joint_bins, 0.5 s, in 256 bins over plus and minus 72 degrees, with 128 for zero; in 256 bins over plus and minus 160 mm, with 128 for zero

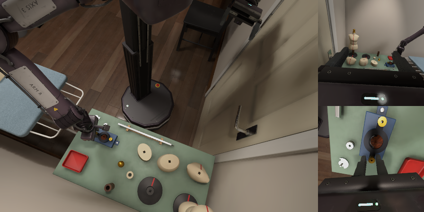R joints -45 76 -11 92 -32 -12 -147, 188 -495 62, 0 0 -100, 74 -67 0, 23. L joints -38 29 38 140 -65 30 -136, 326 149 484, 40 -91 -7, -91 -41 10, 110. Torso joints 932. Base. Camera 500 -417 886, -26 31 -92, 63 77 8

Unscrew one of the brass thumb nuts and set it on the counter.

123 106 155 126 110 117 215 53 128 128 128 128 128 128 128 255 128 128 128 128
